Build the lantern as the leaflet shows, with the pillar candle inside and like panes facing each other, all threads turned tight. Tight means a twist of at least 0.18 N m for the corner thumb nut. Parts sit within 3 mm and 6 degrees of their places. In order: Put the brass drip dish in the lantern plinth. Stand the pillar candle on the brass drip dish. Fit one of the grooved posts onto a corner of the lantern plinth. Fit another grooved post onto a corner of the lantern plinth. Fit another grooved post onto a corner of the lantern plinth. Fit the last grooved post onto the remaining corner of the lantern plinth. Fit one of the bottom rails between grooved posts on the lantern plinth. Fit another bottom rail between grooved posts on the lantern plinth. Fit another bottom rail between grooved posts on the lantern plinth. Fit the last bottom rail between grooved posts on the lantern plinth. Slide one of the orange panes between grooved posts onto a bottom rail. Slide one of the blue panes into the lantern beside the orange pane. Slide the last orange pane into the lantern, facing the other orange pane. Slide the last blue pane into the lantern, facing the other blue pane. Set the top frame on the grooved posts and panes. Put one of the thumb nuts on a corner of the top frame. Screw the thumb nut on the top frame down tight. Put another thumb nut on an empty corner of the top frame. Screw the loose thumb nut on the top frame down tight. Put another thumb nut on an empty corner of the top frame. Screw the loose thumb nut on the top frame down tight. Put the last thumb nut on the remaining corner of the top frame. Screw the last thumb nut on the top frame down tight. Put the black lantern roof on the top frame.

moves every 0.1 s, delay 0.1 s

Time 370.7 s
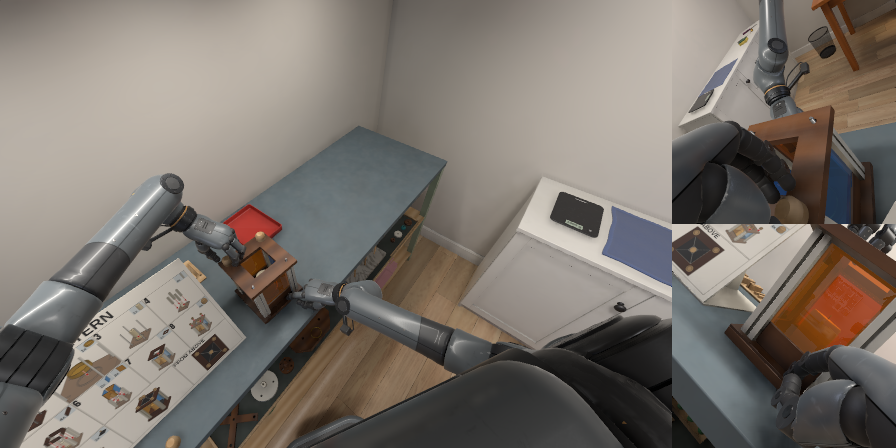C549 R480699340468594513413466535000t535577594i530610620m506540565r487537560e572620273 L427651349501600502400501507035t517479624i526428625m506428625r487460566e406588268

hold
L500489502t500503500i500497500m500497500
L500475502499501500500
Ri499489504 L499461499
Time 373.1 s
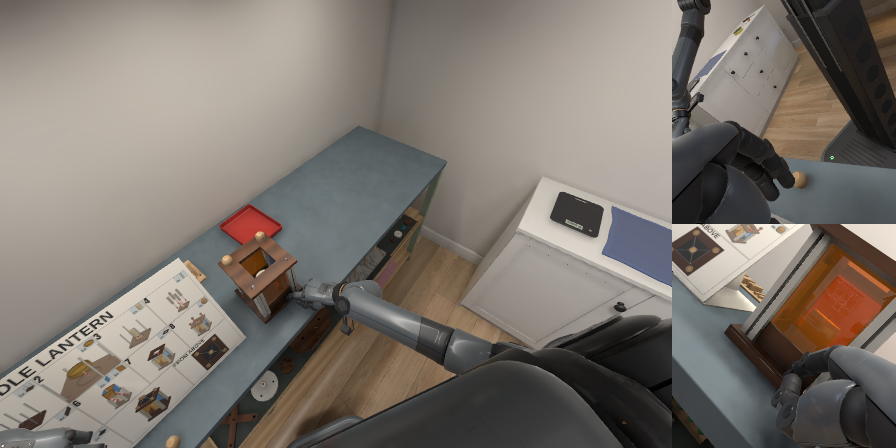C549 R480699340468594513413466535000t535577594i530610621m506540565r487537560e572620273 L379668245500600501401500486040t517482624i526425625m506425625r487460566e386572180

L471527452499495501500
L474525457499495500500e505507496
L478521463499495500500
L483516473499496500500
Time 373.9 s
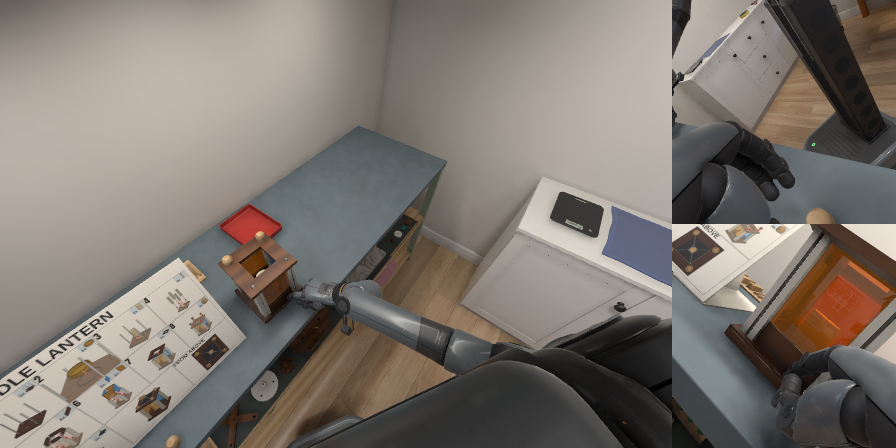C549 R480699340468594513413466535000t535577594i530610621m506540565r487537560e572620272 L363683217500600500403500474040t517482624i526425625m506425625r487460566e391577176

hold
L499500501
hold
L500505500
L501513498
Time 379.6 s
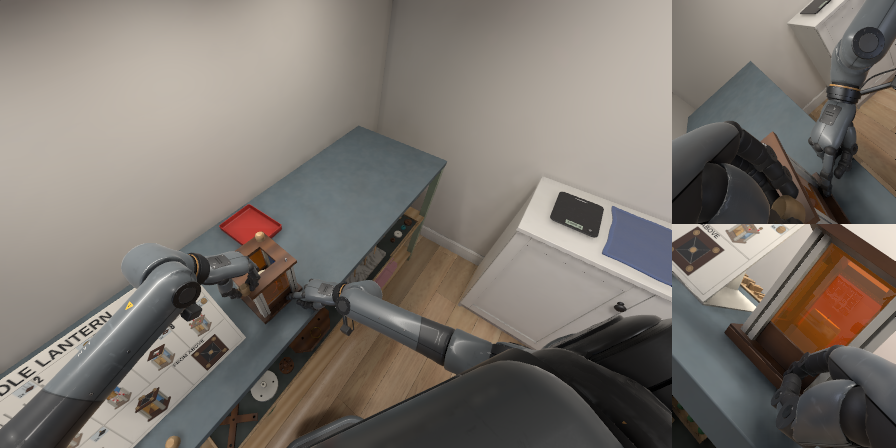C549 R480699340468594513413466535000t535577594i530611620m506540565r487537560e572620272 L448646327500600499432499426016t517469624i525437624m506436625r486457556e398607229

L503504514501496499500
L501503505500498500500
Ri499489504
L499501501
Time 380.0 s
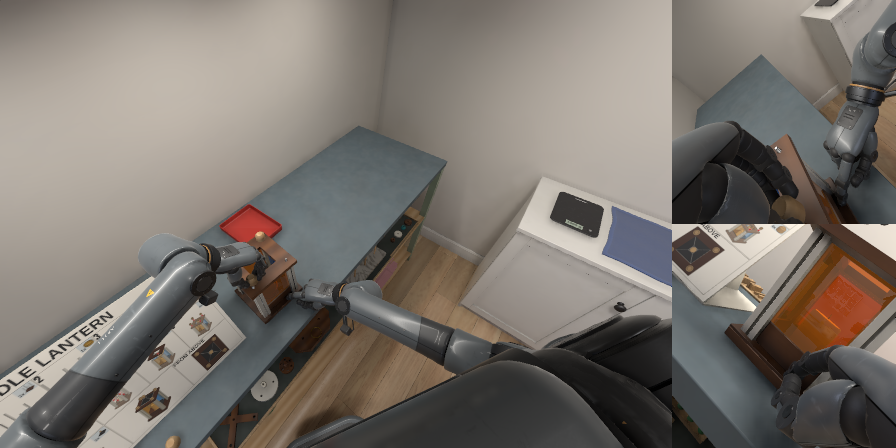C549 R480699340468594513413466535000t535577594i530610620m506540565r487537560e572620272 L449647331500600499435499424016t517469624i525437624m506436625r486457556e400607232

hold
L499502501501500500500
L498504500
L498505499501500500500
L498505499501500500500
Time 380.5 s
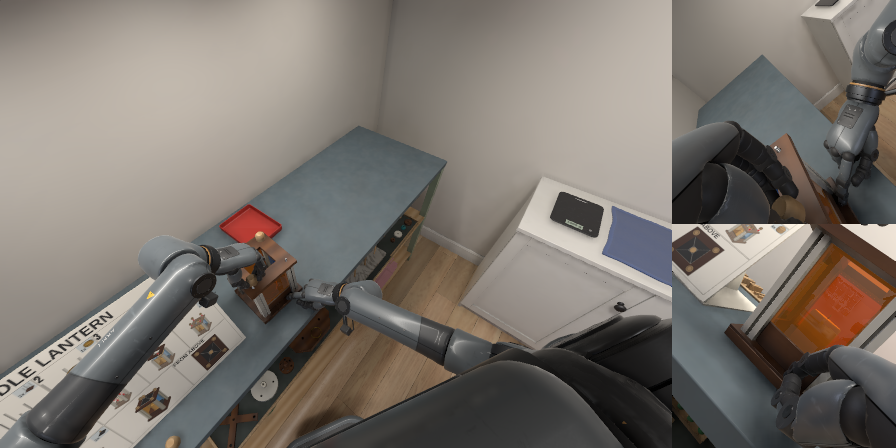C549 R480699340468594513413466535000t535577594i530611621m506540565r487537560e572620272 L449648330500600500435500424016t517469624i525437624m506436625r486457556e400608231

L498505499501500500500
Ri499488503 L498505500501500500500
L499505500
L499506500
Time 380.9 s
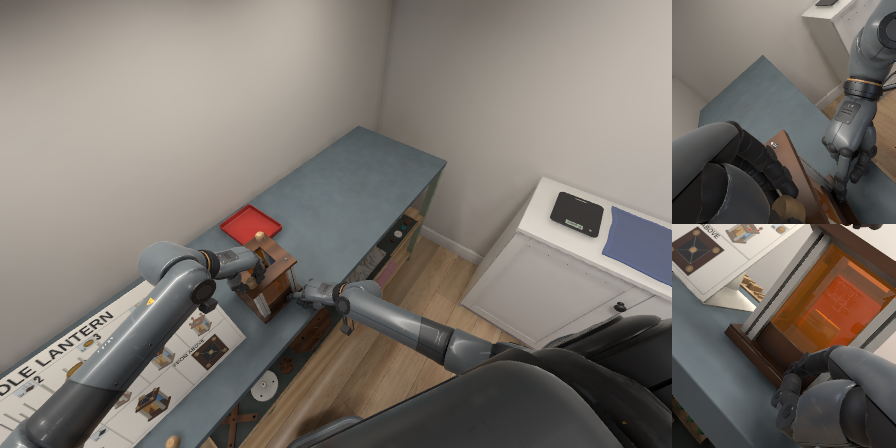C549 R480699340468594513413466535000t535577594i530610621m506540565r487537560e572620273 L448650330500600502435502424016t517469624i525437624m506436625r486457556e400608229

L500506501
L500505502
L499504501m500512495
L500500501
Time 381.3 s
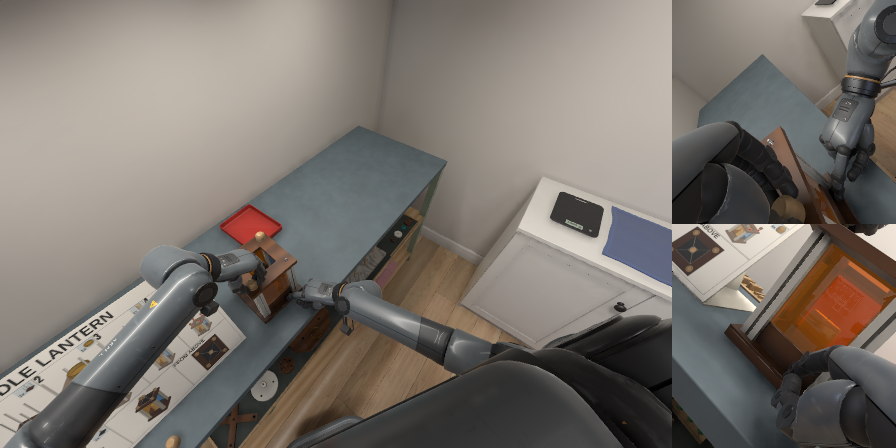C549 R479699340468594513413466535000t535577594i530610620m506540565r487537560e572620273 L448651330500600502435502424016t517469624i525437624m506436625r486457556e401609229

hold
hold
L499501501
hold
hold
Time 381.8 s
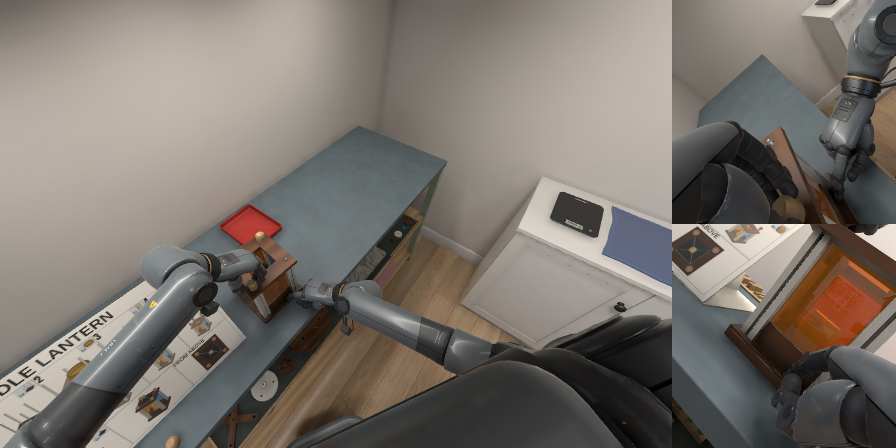C549 R479699340468594513413466535000t535577594i530610620m506540565r487537560e572620272 L448651329500600502435502424016t517469624i525437624m506436625r486457556e401609229

Ri499489504 L499501501500507500500
L499502501500525501500
L499502501500540502500
L499503502500546501500
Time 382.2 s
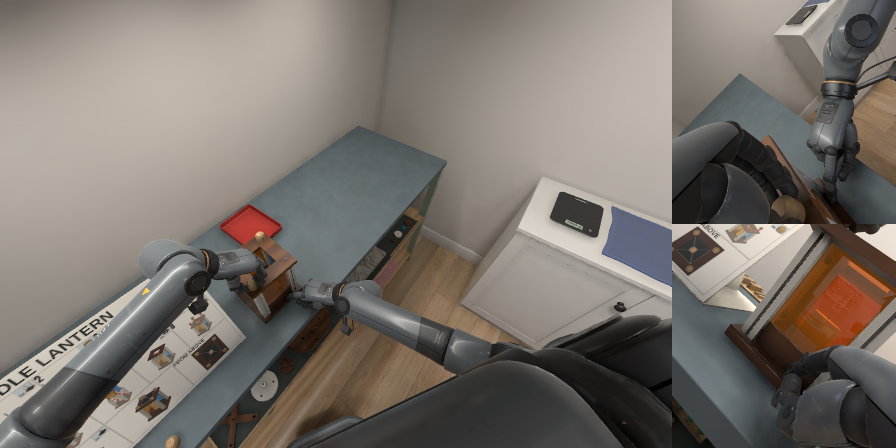C549 R480699340468594513413466535000t535577594i530610621m506540565r487537560e572620273 L448651330499600503418501442016t517469624i525437624m506436625r486457556e398606232

L500503502499546500500
L500502502499546501500
L500502502499547501500
L501502502499547501500
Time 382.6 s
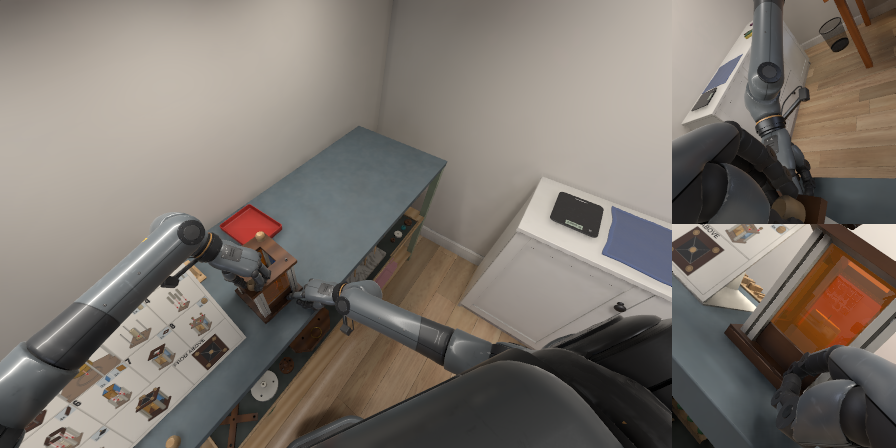C549 R480699340468594513413466535000t535577594i530610621m506540565r487537560e572620273 L447651330500600503401499517016t517469624i525437624m506436624r486457556e398595254

L501502502499539501500
L501502501499521501500
hold
Lt499481493m500510495
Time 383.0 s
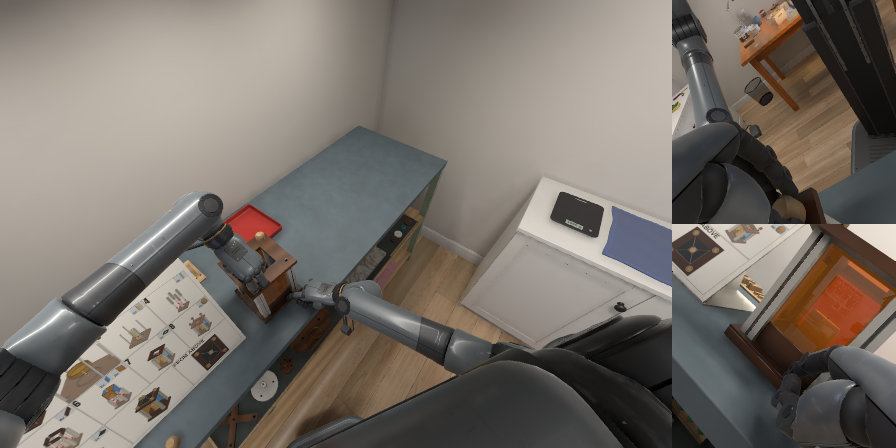C549 R480699340468594513413465535000t535577594i530610621m506540565r487537560e572620272 L447651330500600503414498551016t518469624i525437624m506437624r486457556e402592262

hold
Lt500488497i500504499m500506498
L501502502499499501500t501498500i500501500m500501500
L501502503498497501500t501500500i500499500m500499500
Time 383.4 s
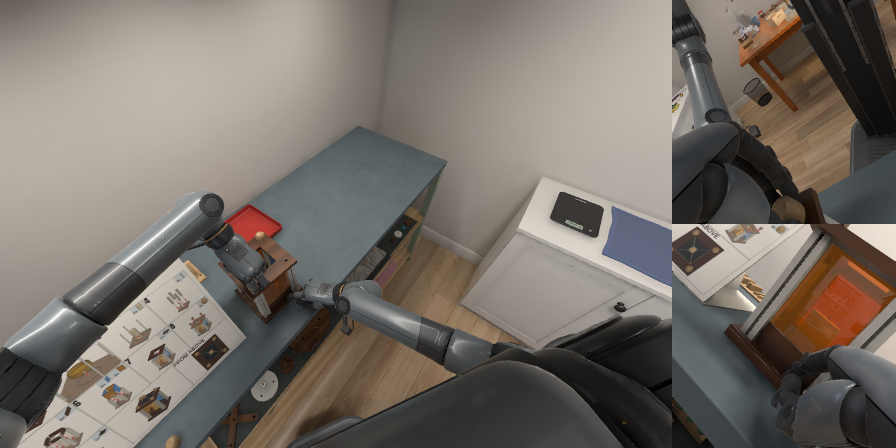C549 R480699340468594513413466535000t535577594i530610621m506540565r487537560e572620273 L447651330499600502414498550017t517470624i525438624m506436624r486457556e403592263

L501502502499495501500t501501500i500498500m500498500
L501502502501487503500t500501500i500497500m500498500
L501501501502470508500t500501500i500497500m500497500
L502500501502457511500t500506499i501493500m500495500r500501503
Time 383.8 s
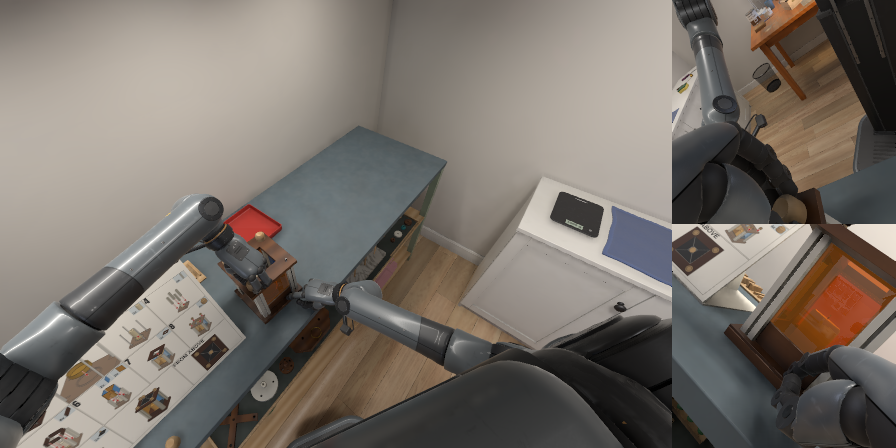C549 R479699340468594513413466535000t535577594i530610621m506540565r487537560e572620272 L448652330495600502407494535022t518473624i525435624m506434624r486457556e402592261

Ri499488503 L502499501501452511500t500506499i501493500r500501505
L502499502499451511500t499504499i500495500r500500506
L502499504497451511500t499501500i500500501r500501506
Ri499489503 L502500505496451509500r500501505
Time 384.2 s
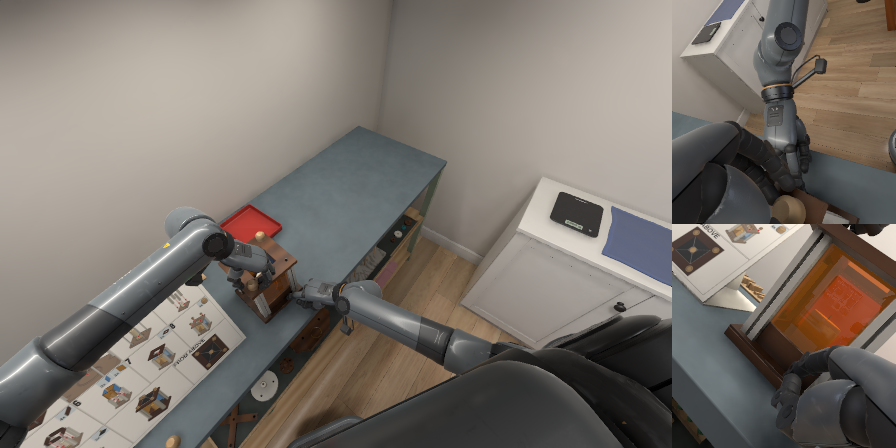C549 R480699340468594513413466535000t535577594i529609620m506540565r487537560e572620273 L448651330479597491409477466033t517478623i526428624m506430624r487458561e397596251

L501500504497451505500r500501504
L499500503498450502500r500501502
L498500503499450501500
L497501502500450500500r500500501
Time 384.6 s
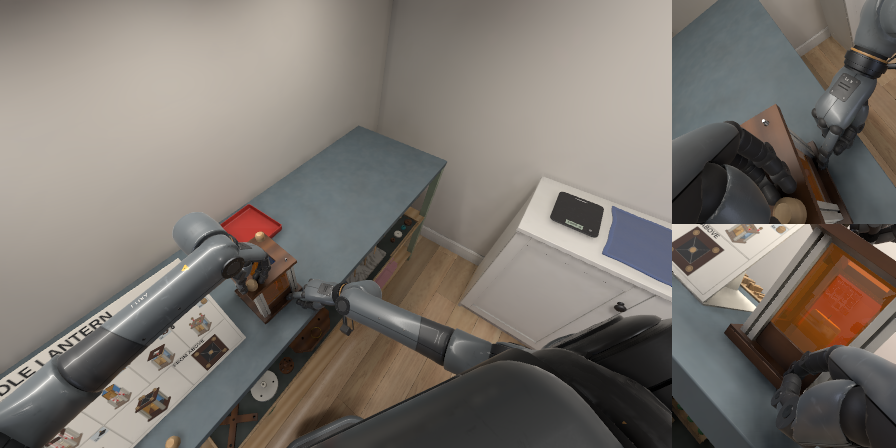C549 R480699340468594513413466535000t535577594i530610620m506540565r487537560e572620272 L449651330490595471466469411031t517478623i526430625m506430624r487460566e401603246

Ri499488504 L497501502500450500500
L497501502499450501500
L497501502499450501500
Ri499489504 L498502501499458501500
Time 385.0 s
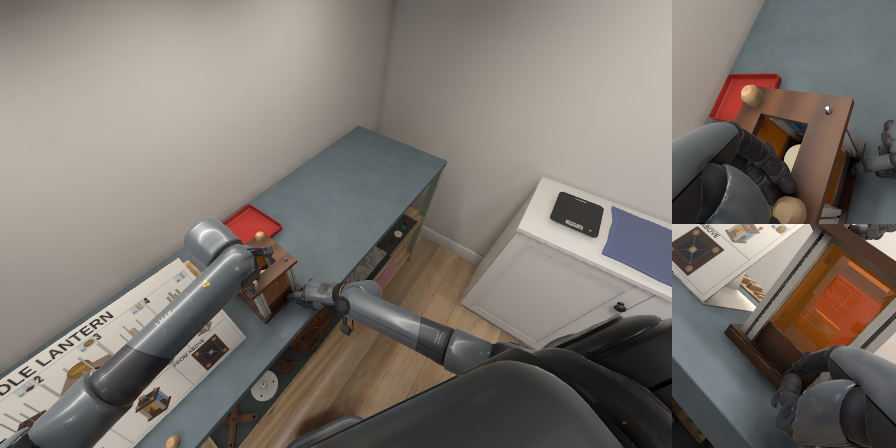C549 R479699340468594513413466535000t535577594i530610620m506540565r487537560e572620272 L448651331513595471537469413031t517478623i526430625m506430624r487459567e410611244

L499501501500478501500
L499501501500493501500
hold
L499501501
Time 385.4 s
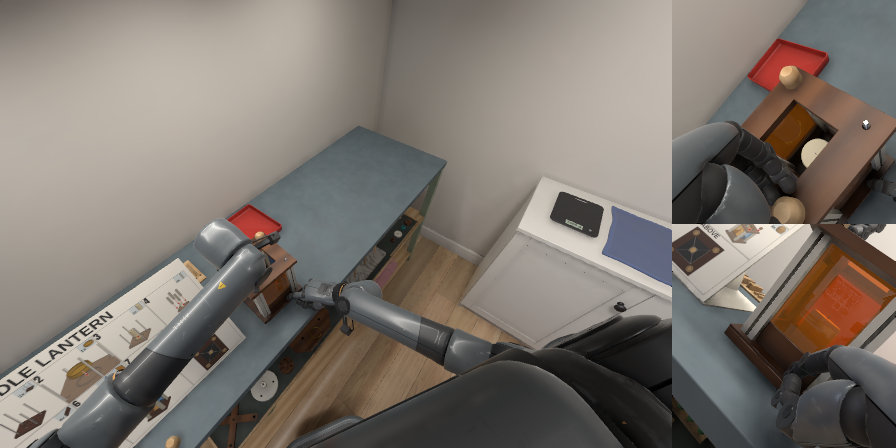C549 R479699340468594513413466535000t535577594i530610621m506540565r487537560e572620272 L448651331518595475554469422031t517478623i526430625m506430624r487459567e414613244

L499501501499501500500t500496500i499506499m500504500
Ri499488503 L499500501500502500500t500490500m500510500
L498500501500504500500t500490500i499506500m500505500
L499501500500506500500t500496500i500502500
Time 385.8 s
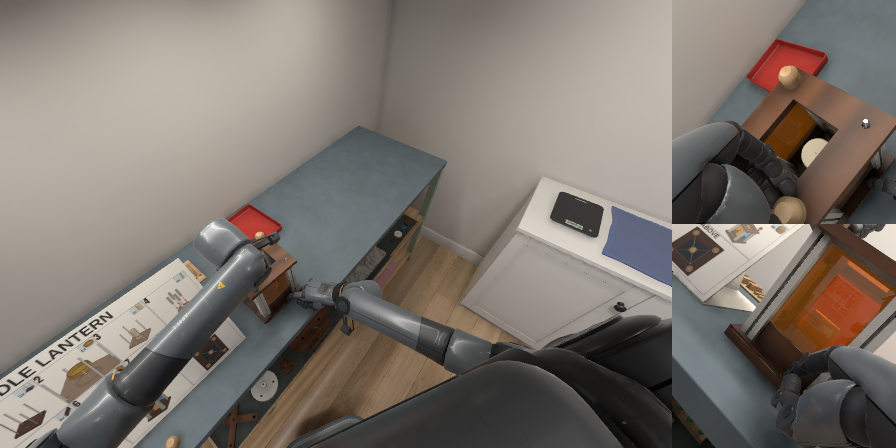C549 R479699340468594513413466535000t535577594i530610620m506540565r487537560e572620272 L448651331517595474552469420020t517471624i525435625m506435625r487459567e413612243

L500501501500515500500t500500499i500500499m500502499
L501502501499534500500t500497499i500502499m500504499r500500499
L502502501500550500500t500493498i500504499m500505499r500500497
L503502500500557499500
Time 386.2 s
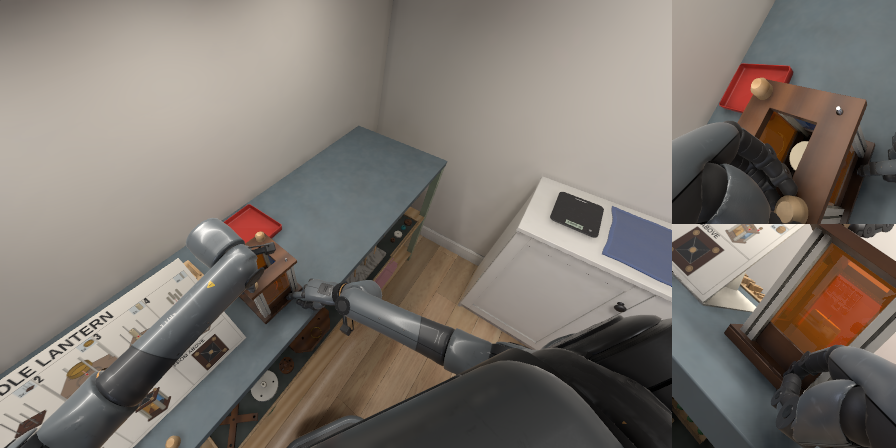C549 R480699340468594513413466535000t535577594i529610620m506540565r487537560e572620272 L448651331503595469510469405019t517471623i525435624m506436625r487459566e407608244

L503502499500558499500t500492498r500500497
L503502498500557500500t500492498i500504499m500505498r500500497
Ri499489504 L502502498499557500500t500491498r500500497
L501502497499558499500r500500497
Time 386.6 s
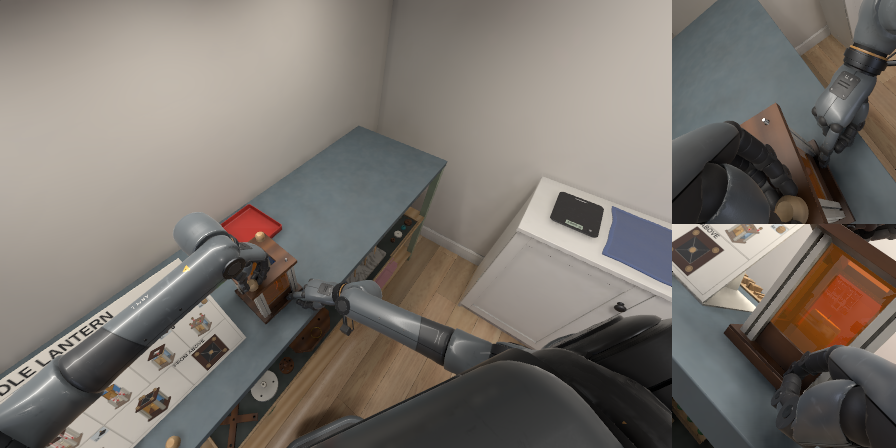C549 R479699340468594513413466535000t535577594i530610620m506540565r487537560e572620272 L448651330478595478434469432019t517470623i525435624m506436625r487459562e399599249

L500502497499558499500r500500497
L499502497499557500500
L498502497499557500500t501492498r500499497
L498502498499558500500
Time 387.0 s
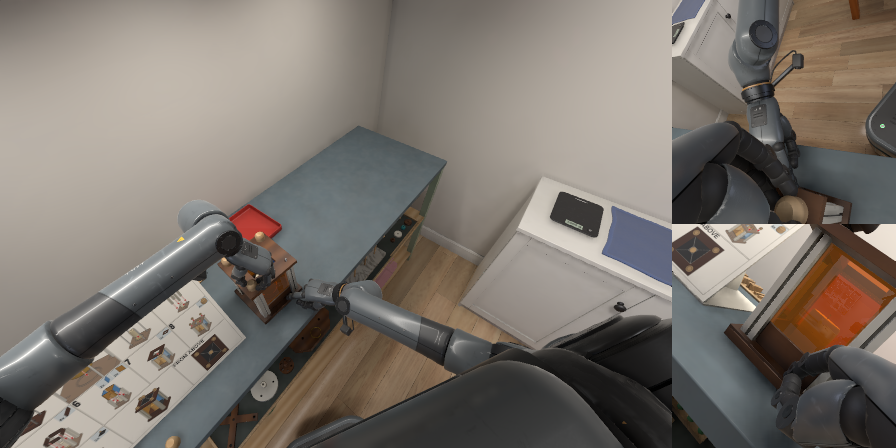C549 R479699340468594513413466535000t535577594i530610621m506540565r487537560e572620272 L448651330469595499405469497019t516470623i525435624m506435625r487459559e397593255

L497502498499558500500
L497502499499557500500r500499499
L496502500500557500500
L496502501500557500500
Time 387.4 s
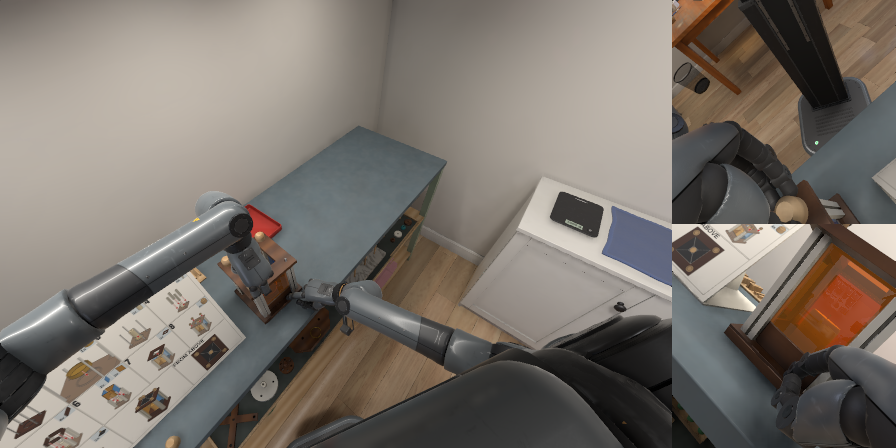C549 R479699340468594513413466535000t535577594i530610621m506540565r487537560e572620272 L448651330480595523437469572019t517471623i525435624m506436624r487458557e400587264

L496501502500557501500
L496501503500557501500
L496501504500557501500
L497501505500557500500
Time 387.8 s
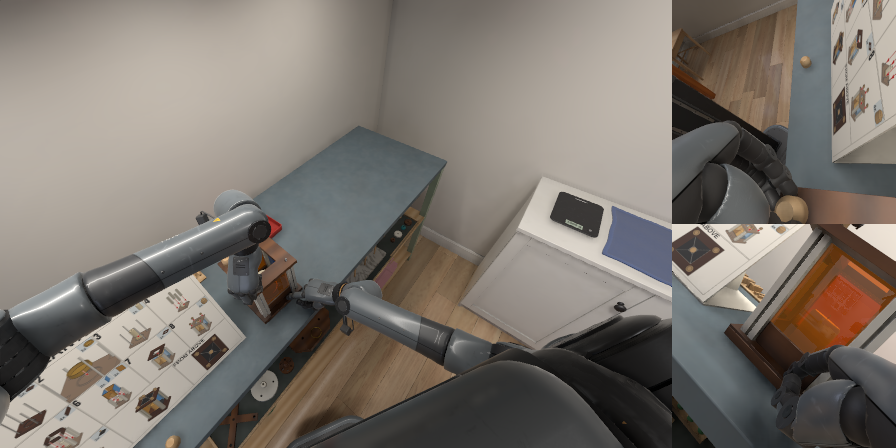C549 R479699340468594513413466535000t535577594i530610621m506540565r487537560e572620273 L447651330505595530515469594019t517470623i525435624m506435625r486458557e402582270

Ri499488503 L498501505500548500500
L499501504500526500500
Ri499488503
hold
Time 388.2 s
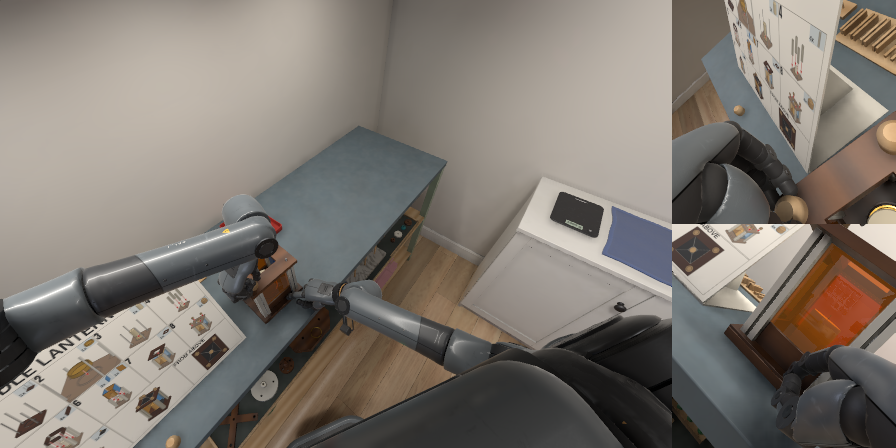C549 R480699340468594513413466535000t535577594i529610620m506540565r487537560e572620273 L447651330521595522562470572019t517470623i525435624m506435625r486458557e401577272

hold
L499501503501499500500t501495499i500503500m500503499
L498501502501498500500t500499500i500501500m500501500
L498501502501496500500t500501500i500499500m500499500
L499501502500490500500t500501500i500498500m500498500
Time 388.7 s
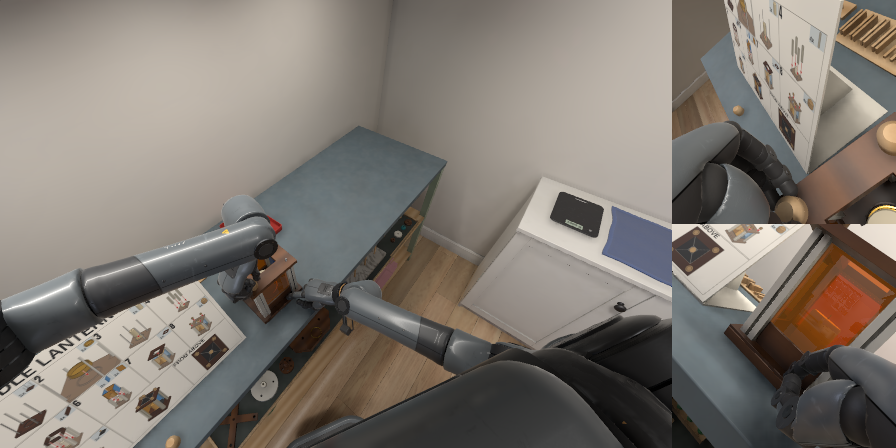C549 R479699340468594513413466535000t535577594i530610620m506540565r487537560e572620273 L447651330520595523561469573020t516471623i525435625m506435625r486458557e401577271

Ri499488504 L500501501500471500500t500502500i500497500m500497500
L501500500500452500500t500502500i500497500m500497500
Ri499488504 L502500500500444500500t500503500i500497500m500496500
Ri499488504 L502500500500443500500t501503500r500500501
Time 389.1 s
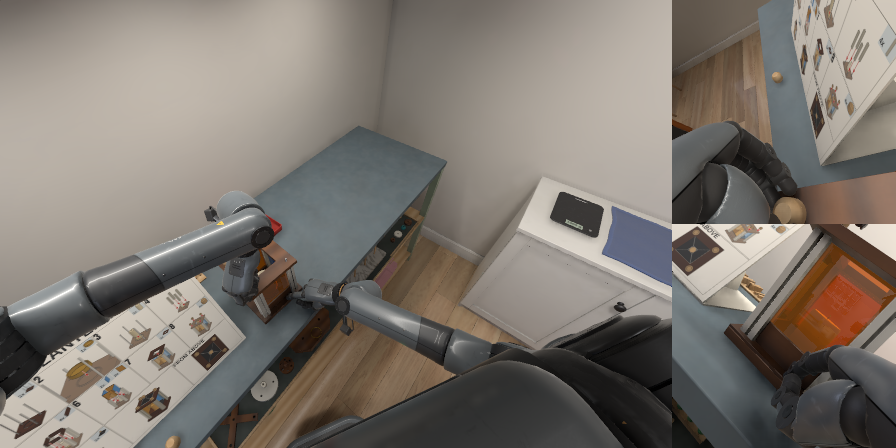C549 R479699340468594513413466535000t535577594i530610621m506540565r487537560e572620272 L447650330502595531506469595026t516474623i525431625m506431625r486458557e402582269

Ri499488504 L502501500500443499500r500501505
Ri499488504 L501501501500443499500t500502500i500499500e495510488
L501501502500443500500t500501500r500501505
L501501502500443500500t500501500r500501505
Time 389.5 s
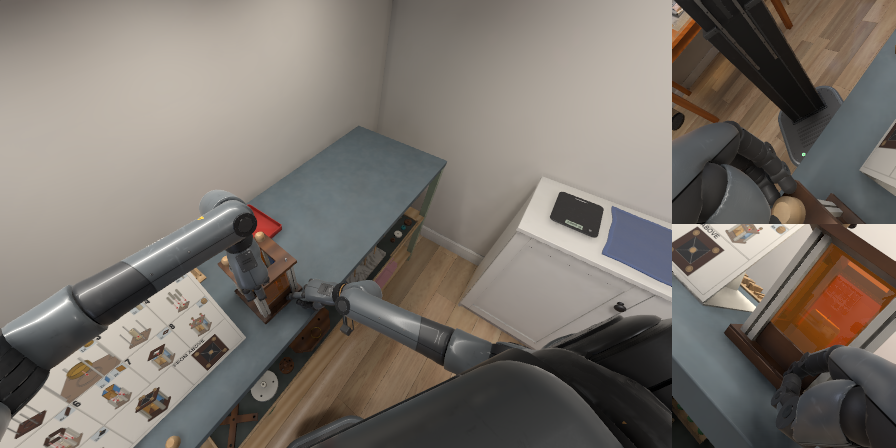C549 R480699340468594513413466535000t535577594i530610621m506540565r487537560e572620273 L447651330477595521431469566030t517476623i526430625m506429625r487459562e400587264

L502501502500443499500r500501505
L501500503500443500500
L500500504500443500500
L500500504500443500500
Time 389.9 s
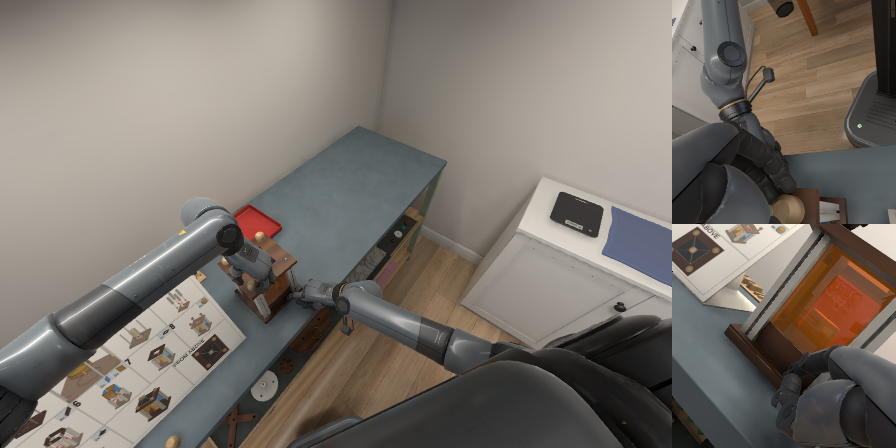C549 R480699340468594513413466535000t535577594i530610621m506540565r487537560e572620273 L447651330468595499405468500031t517477623i526430625m506429625r487460566e398592258

L499501503500443500500
L498501503500443500500
Ri499488503 L498501503500443500500
L498501503500443500500
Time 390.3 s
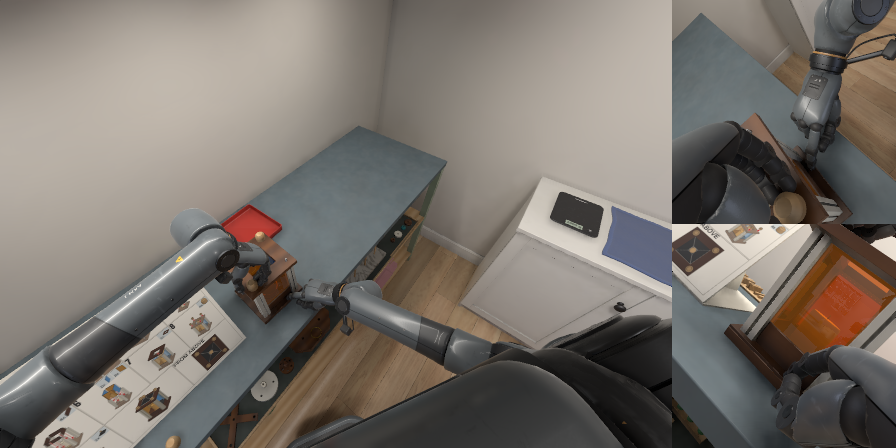C549 R480699340468594513413466535000t535577594i530610621m506540565r487537560e572620273 L448651330483595473447468421031t517477623i526430625m506429625r487460567e399600247

L498501503500443501500
L497501502500443501500
L498500501500443501500
L498500501500446501500
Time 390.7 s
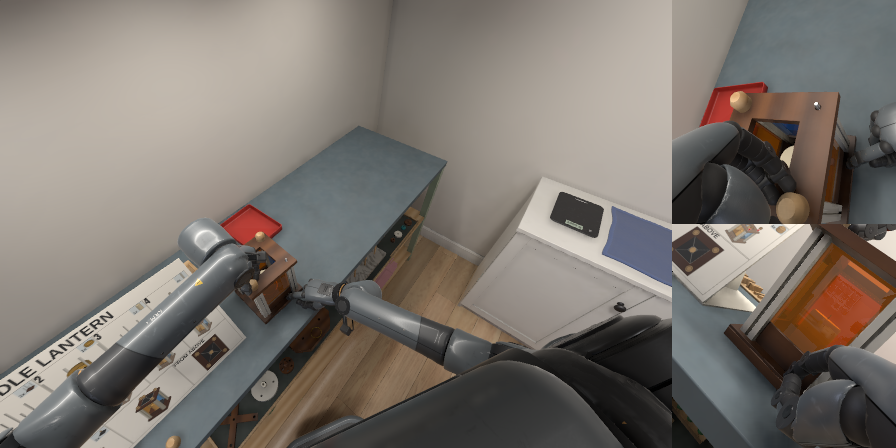C549 R480699340468594513413466535000t535577594i529610620m506540565r487537560e572620273 L448650330510595470527468409031t517477623i526430625m506429625r487460567e408609243

L499501501500467501500
L499501501500489501500
Ri499488504
Ri499488504
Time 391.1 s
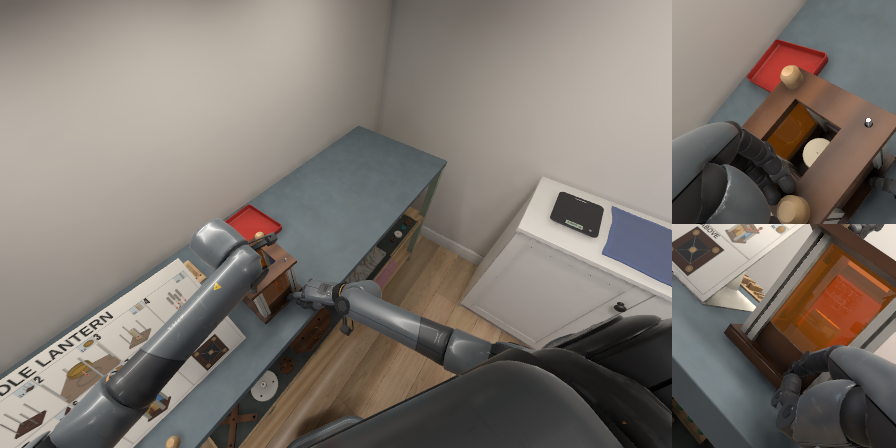C549 R479699340468594513413466535000t535577594i530610620m506540565r487537560e572620272 L447651330518595475553469421031t517477623i526430625m506429625r487460567e412612243

L500501501t500498500i500503500m500503500
L502501502499501501500t500492500i500505500m500506500
L502501502499502500500t500495500
L501501502500505500500t500496500i500505500m500506500
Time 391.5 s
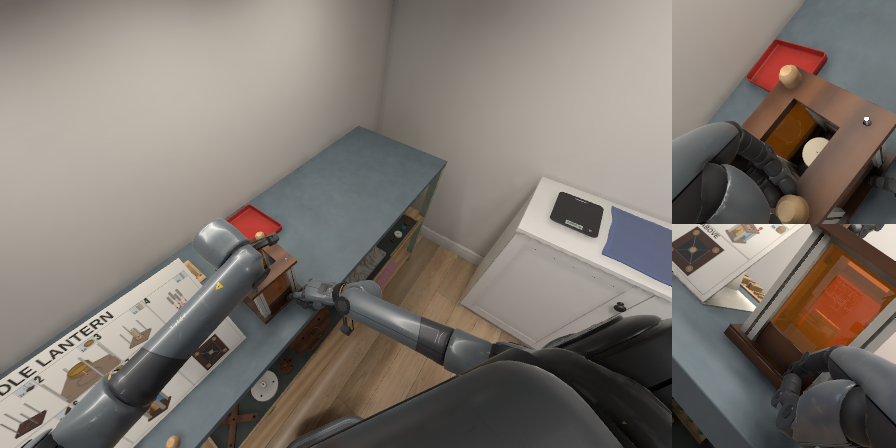C549 R479699340468594513413466535000t535577594i530610621m506540565r487537560e572620272 L448651331517595474552469420021t517472623i525434625m506434625r487460567e412612244

Ri499488504 L500501501500510500500t500497500i500505500m500505500
L501502501500528500500t500501500i500503500m500501500
L503503501500547500500t500497499i500502499m500502498
L503502500499556500500t501492498i500503499m500503498r500500497
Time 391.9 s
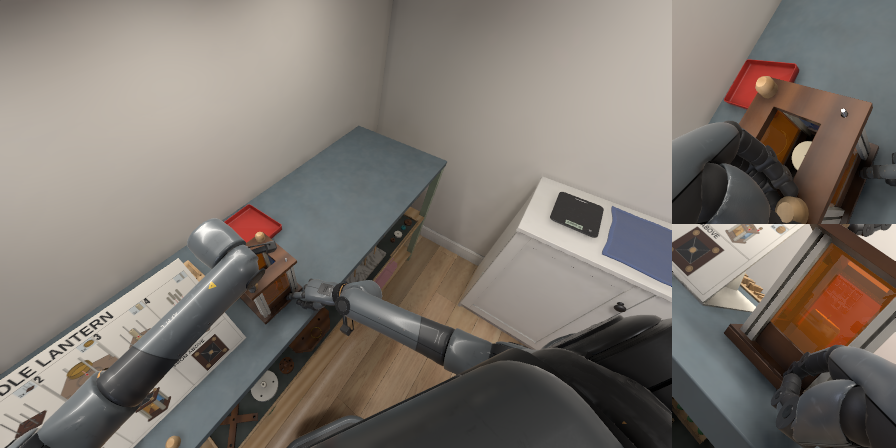C549 R480699340468594513413466535000t535577594i530610621m506540565r487537560e572620273 L448651331507595470525469408020t517472624i525435625m506436625r487460567e409610244

L503502499499558499500t501489497i500504498m500504498
L502502499500558499500r500500497
L502502498500558499500i500506499m500505499r500500497
L501502497499557500500r500500497
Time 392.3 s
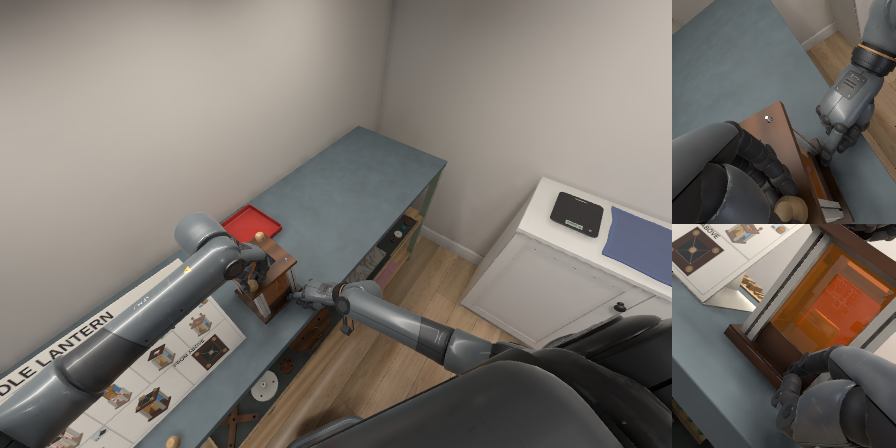C549 R480699340468594513413466535000t535577594i530610621m506540565r487537560e572620273 L448651330479595477437469429019t517470623i525435624m506436624r487460563e399599248

L500502497499557500500r500500497
L499502498499557499500m500506498r500500497
L498502497499557499500
L498502497499558500500m500505498r500499497
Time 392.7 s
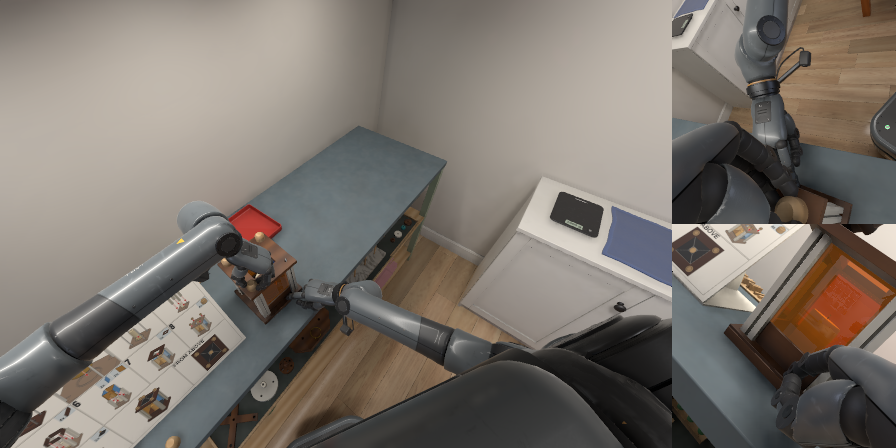C549 R479699340468594513413465535000t535577594i530610621m506540565r487537560e572620272 L448651330469595501405469502018t517471623i525435625m506436625r487460559e397591257

L497502498499558500500
Ri499488503 L496502499499557500500
L496502500500557501500r500499499
L496502501500557501500
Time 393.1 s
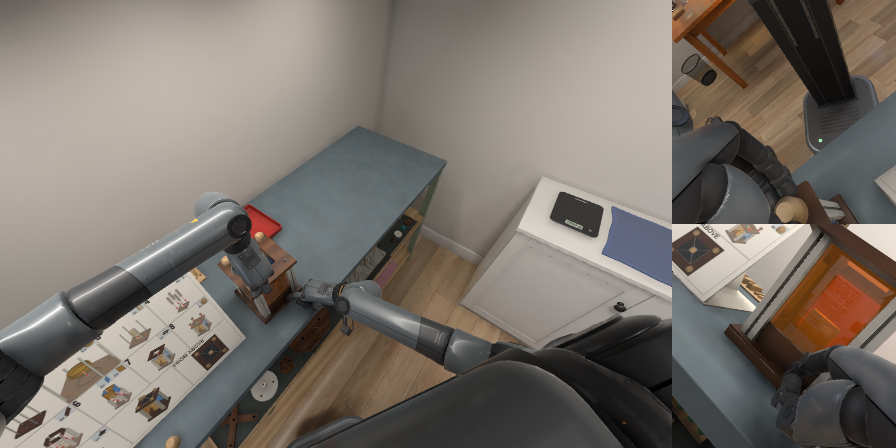C549 R479699340468594513413466535000t535577594i530610620m506540565r487537560e572620273 L447651330481595524441469575018t517471623i525436625m506437625r487458557e400586266

L496501502499557500500
L496501503500557500500
L496501503500557501500
L497501504500557501500
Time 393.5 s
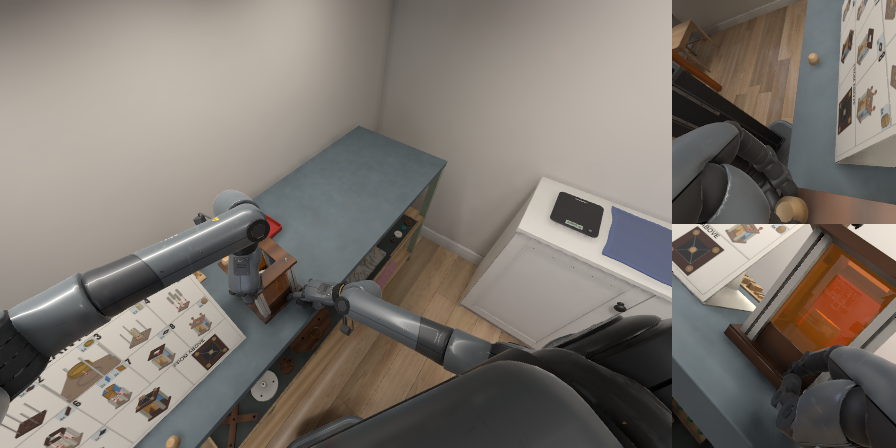C549 R479699340468594513413466535000t535577594i530610620m506540565r487537560e572620273 L447651330506595530519470593018t517471623i525436625m506436625r487458557e402581270

Ri499488504 L498501505500553500500
L499501504500533500500
hold
L500502503501502500500
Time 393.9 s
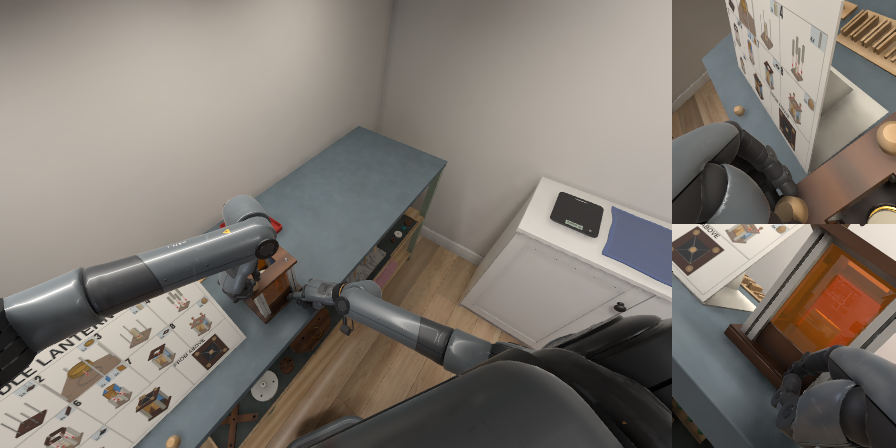C549 R480699340468594513413466535000t535577594i530610621m506540565r487537560e572620273 L447651330520595522563470572018t517471623i525435625m506436625r487458557e401577272

Ri499489504
hold
Lt500493499i500504499m500504499
L500501503t500498500i500501500m500501500
Ri499489503 L499501502500498499500t500501500i500499500m500499500
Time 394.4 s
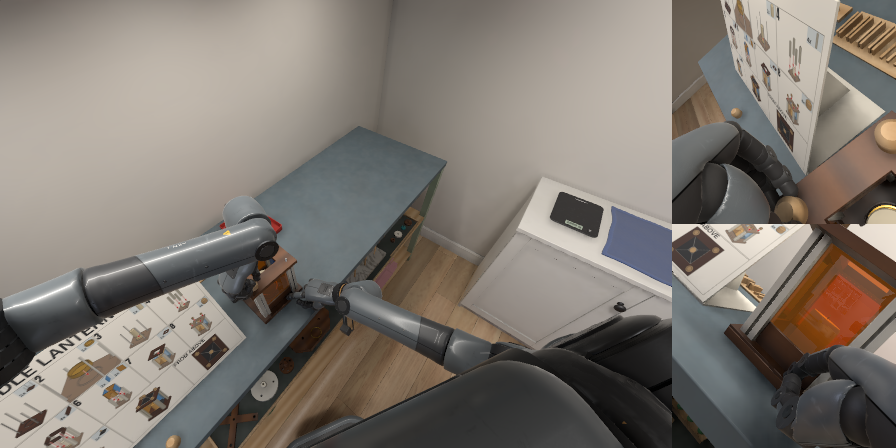C549 R480699340468594513413466535000t535577594i530610621m506540565r487537560e572620273 L447651330520595523563470571019t517471623i525435625m506436625r487458557e401577272

L499502502500496499500t500501500i500499500m500499500
L500502502500491500500t500502500i500498500m500498500
L500500501500473500500t500502500i500497500m500497500
L501500500500455500500t500505500i501494500m500494500r500501502
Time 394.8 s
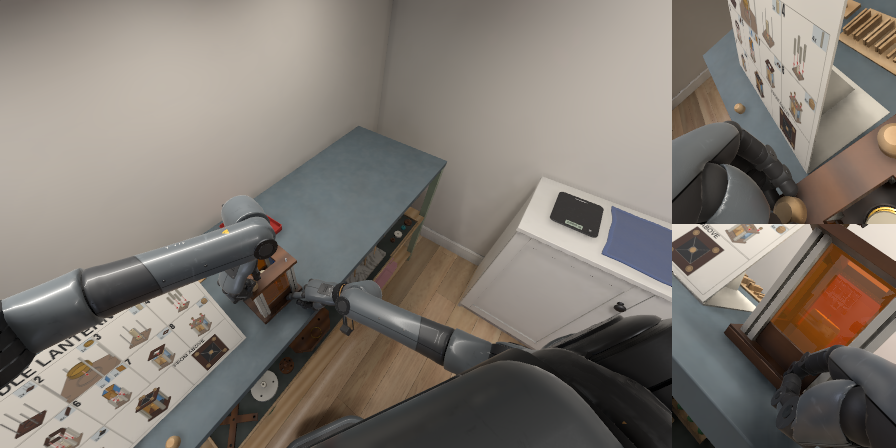C549 R480699340468594513413466535000t535577594i530610621m506540565r487537560e572620273 L447651330517595525554470578023t516473623i525433625m506434625r487458557e401579271

L502500500500447500500i500496500m500494500r500501505
L502500500500446500500t500503500m500497500r500501505e500510494
L502501500500446500500r500501506
L501501501500446499500r500501505
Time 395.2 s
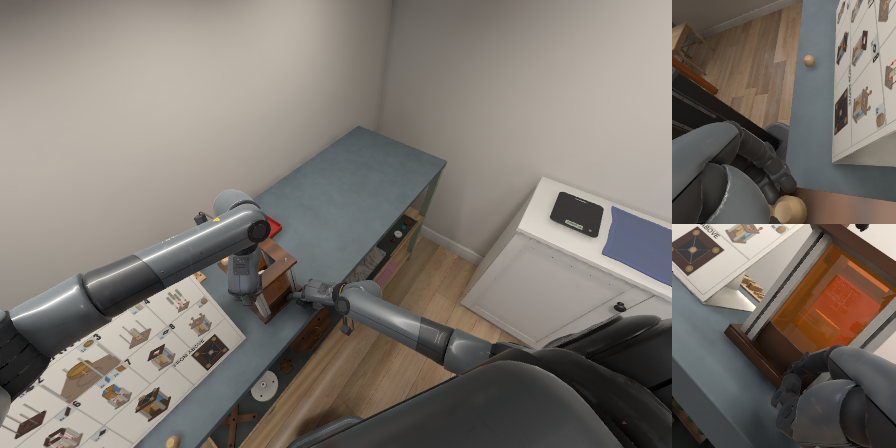C549 R479699340468594513413466535000t535577594i530610621m506540565r487537560e572620272 L447651330497595531491469595032t516477623i526429625m506428625r487459561e402582269

Ri499488503 L501501501500446499500
L501500502500446500500r500500502
L502500502500446500500r500500501
L502501503500447500500r500500501e492509482
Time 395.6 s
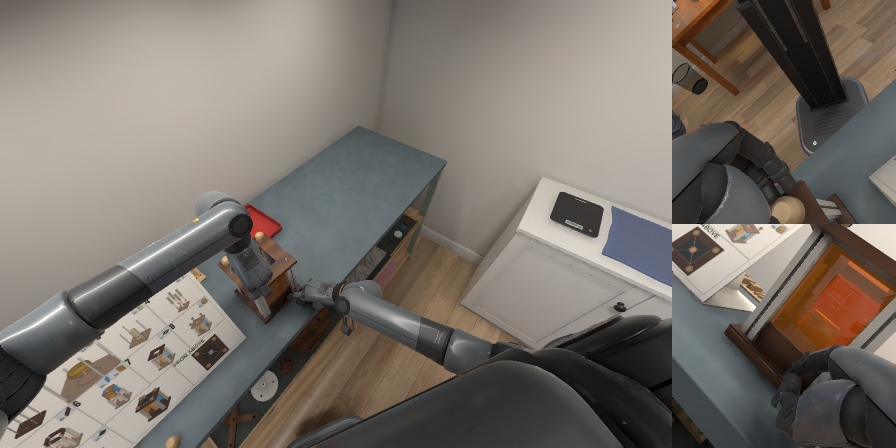C549 R480699340468594513413466535000t535577594i530610620m506540565r487537560e572620272 L447651330475595518424469557032t516477623i526429625m506429625r487460566e400588263

Ri499488504 L501501503500447500500
L500500503500446500500
L500501503500446500500
Ri499488504 L499501503500446500500
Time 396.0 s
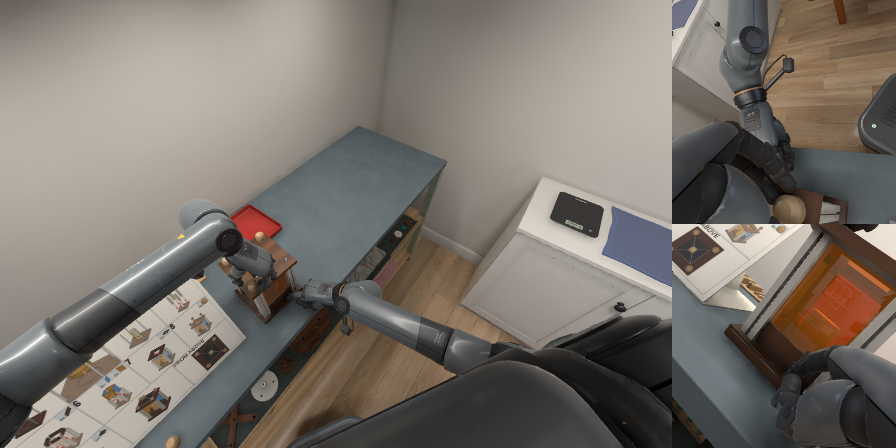C549 R479699340468594513413466535000t535577594i530610620m506540565r487537560e572620272 L448651330470595491409468474032t516477623i526429625m506429625r487460567e397594253

L499501503501446500500
L499500503501446500500
L499500503500446500500
L498501503500446500500
